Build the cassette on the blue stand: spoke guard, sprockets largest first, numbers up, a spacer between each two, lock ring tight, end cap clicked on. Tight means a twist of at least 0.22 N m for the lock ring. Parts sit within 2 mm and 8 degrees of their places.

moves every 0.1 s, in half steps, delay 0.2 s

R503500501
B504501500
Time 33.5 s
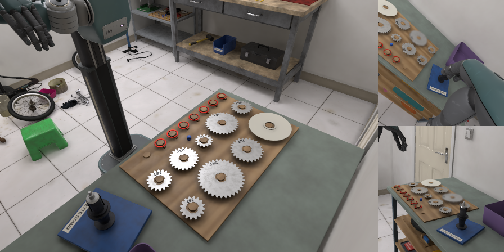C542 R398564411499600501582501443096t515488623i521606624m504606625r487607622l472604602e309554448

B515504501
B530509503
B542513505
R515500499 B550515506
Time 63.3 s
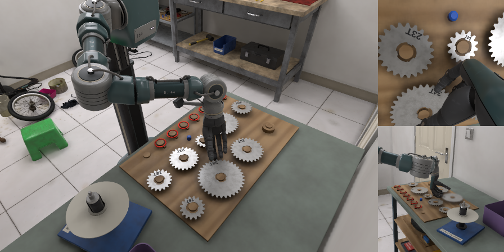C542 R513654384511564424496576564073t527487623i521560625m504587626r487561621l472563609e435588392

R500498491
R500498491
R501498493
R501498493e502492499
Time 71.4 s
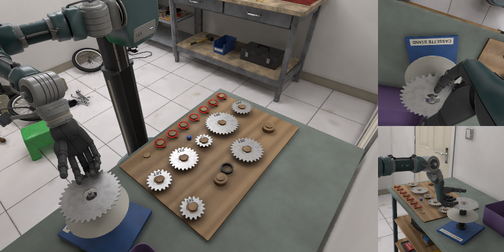C542 R430622343545540420492591541067t527487623i521558625m504579626r488559621l472563609e350570422

R500504504
R499506503
R499508503
R501510502
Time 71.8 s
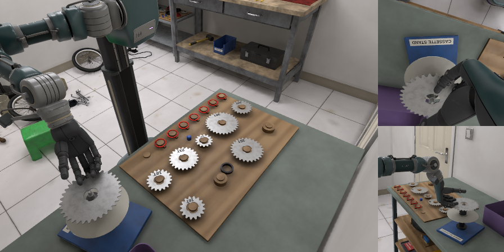C542 R430623343545540420492591541067t527487623i521558625m504579626r488559621l472563609e350570422

R502510504
R501508502
R501508502
R499508503i500503501
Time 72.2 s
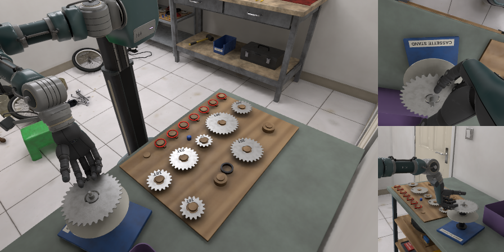C542 R430625343545540420492591541067t527487623i521558625m504579626r488559621l472563609e350570421

R502510504
R501510502
R501510502m500490497
R499510503
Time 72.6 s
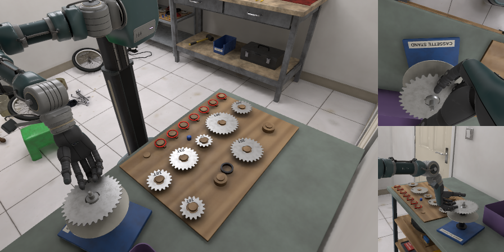C542 R430627343545540420492591540067t527487623i521558625m504578626r488559621l472563609e350570421

R502512504
R501510502
R501504502m499488497
Rr500502500
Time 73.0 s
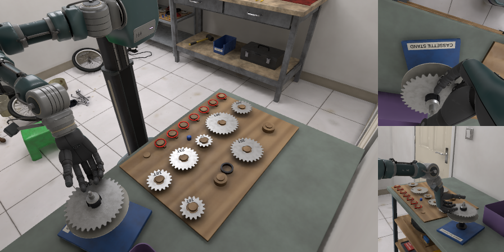C542 R430630343545540420492591541068t527487623i521558625m504580626r488559621l472563609e351570421

Rm500488497
hold
R502498504i500501500m500507500r500502501
Rm499512500
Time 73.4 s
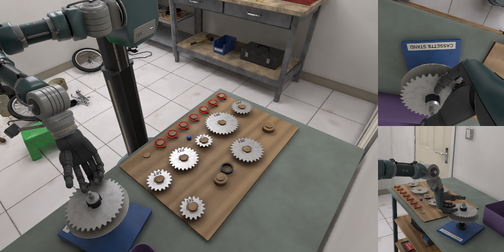C542 R430631343545540420492591541068t527487623i521558625m504580626r488559621l472563609e351570421

Rm499513499
Ri500501501m499511499
Rm499506499
Ri500501500m500499500
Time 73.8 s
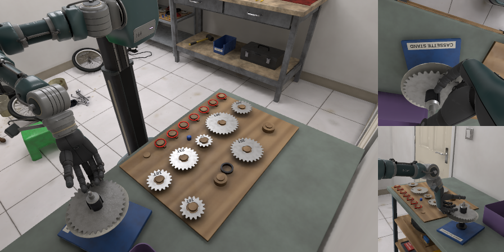C542 R430630343545539420492591540074t527487623i521559625m503591626r488561622l472563609e351570421

Rm500493500
Rm500494500
hold
Rm500498500
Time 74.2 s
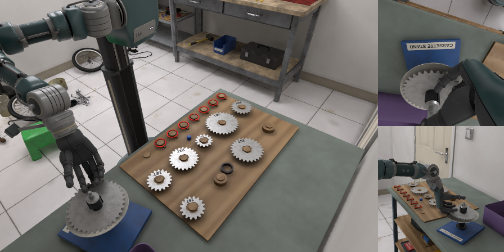C542 R430630343545540420492591541074t527487623i521560625m503590626r488561622l472563609e351570421

Rm500498500
Rm500497500
hold
Rm500497499
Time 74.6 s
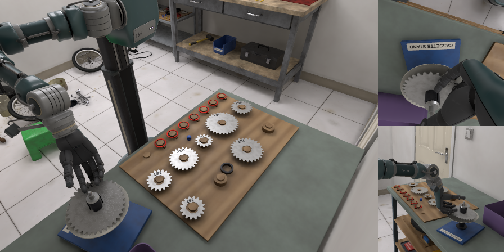C542 R430630343545540420492591541072t527487623i521560625m503587626r488561622l472563609e351570421

Rm500497499
R503498501m500496500
Rm500497500
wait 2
R497498512e493506508
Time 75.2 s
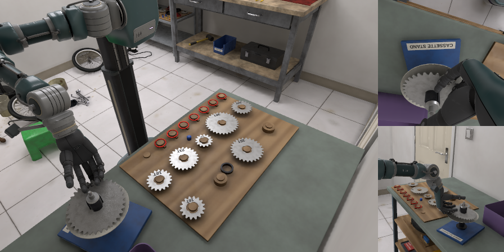C542 R430631343545540420492591541072t527487623i521560625m502586626r488561622l472563609e351570421

R490500525e486508518
R483500539
R480496545
R482476537
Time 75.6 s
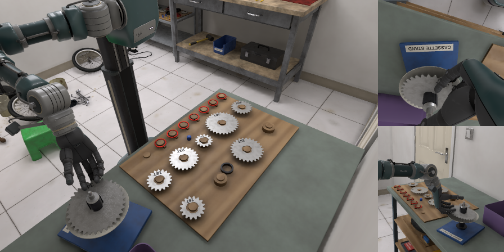C542 R429631346545539420492591540071t527487623i521560625m503585626r488561622l472563609e349571422

R490458525
R497448512
R499450507
R502468504
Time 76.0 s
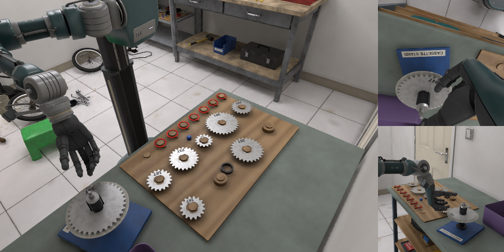C542 R426625353545539420492591540070t527487623i521560625m503583625r488561622l472563609e345569429

R501486502
hold
hold
hold
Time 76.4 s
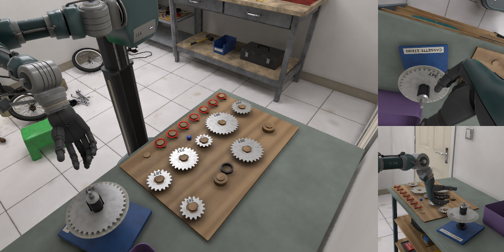C542 R425619353545540420492591541070t527487623i521560625m503583625r488561622l472563609e344569430

Rt499500500i500507502m500501500r500499499
Rt495500501i501521504m501507501r501490492l502495498
Rt491501501i502532502m502515501r502480474l506482487
Rt490501501i502533498m503520500r502481459l508475467
Rt493501500i502524495m503516499r501492459l504483458
Rr500500473l501496470
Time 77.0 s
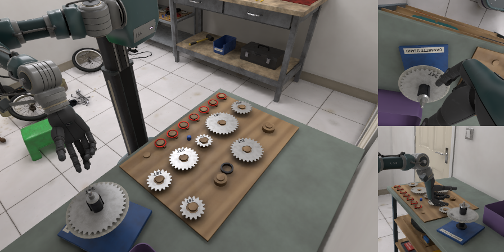C542 R425619353545539420492591540080t524486623i522575629m503587626r488554616l474559608e344569430

Rr500501491l499502486
Rr500500498l500500496
Rr500500498l501499497
Rr500500498l500500498
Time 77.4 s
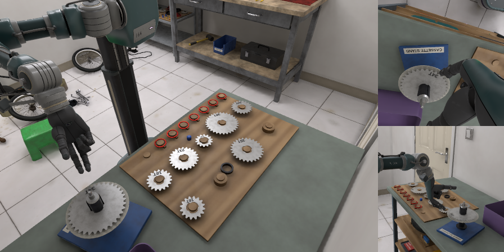C542 R425619353545539420492591540096t515488623i524602626m506606626r490540569l479539564e344569430

Rr500500498l500501498
Rr500500498
R505500506t500508502i500499500m500497500r500500499
R521502525t500514502i500493500m500491500e501504497
R539504545500502500500t500516501i500491500m500489500e503508492
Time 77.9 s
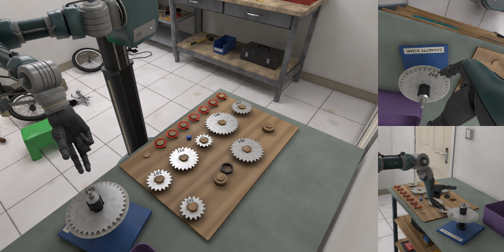C542 R425619353545539420492591540096t515488623i524602626m506606626r490540567l479539560e344569430

R556506566506506499500t500511500m500489500e514508478
R567508581512512497500t500509500i500492499m500488500e522502467
R575512586515518495500t500505500i500491500m500488500e534504450
R575516586520522495500t500506500i500501500m500499500l500500499e543508442
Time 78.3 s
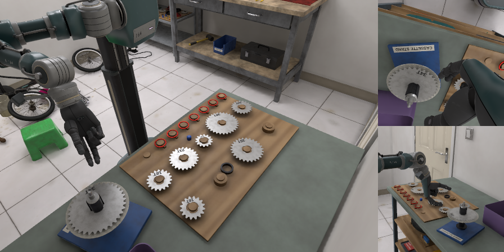C542 R432620361543540419493591542075t515504625i523592626m506595625r490540566l479539560e346570428

R576514584523526493500t501519498i500496500m500495499r500500498l500500498e553506435
R572520585525528492500t500501500i500498500m500497500r500500499l501500500
R571518584525528492500t500510499i500492500m500490499r500500499l501500499
R570520582525528492500t499492500i500498499m500499500r500500501l500500501
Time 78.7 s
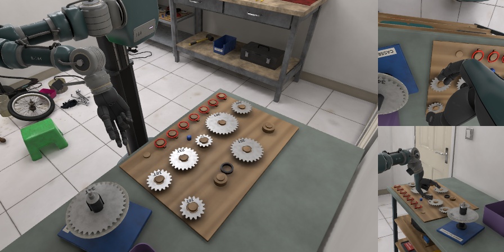C542 R445623377535548419502585552062t515511625i523588626m506587626r490540566l478539560e355571416

R569520580525528492500
R566520577525528492500t500492500
R565520575527528492500i500501500
R562518574527528492500
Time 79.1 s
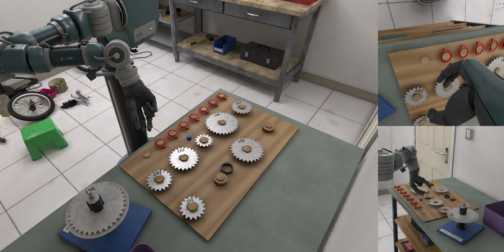C542 R461628396520562424521573565053t515514624i523582625m506582625r490540566l478539560e372572402

R561518573525528492500
R561518573525528492500e580508473
R561518573525528492500e578508478
R561518571524528491500e575508484
